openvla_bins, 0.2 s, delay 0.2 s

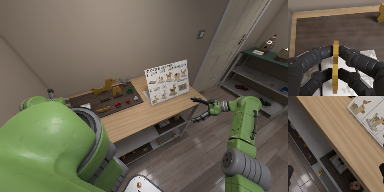R 329 90 671, -70 20 68, 19 -87 45, 126, tips 18 -74 147, 18 74 147, -18 74 147, -18 -74 147. L -537 50 695, -22 2 97, 95 -22 22, 0, tips 18 8 146, 18 -9 146, -18 -8 146, -18 8 146. Base. Head 33 45. Camera 680, 0 -71 -71

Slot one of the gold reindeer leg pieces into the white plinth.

128 128 128 128 128 128 255 128 128 128 128 128 128 128 128 128 128 128 128 120 134 127 128 124 123 0 128 128 128 128 128 128 128 128 128 128 128 128 128 128 128 128 128
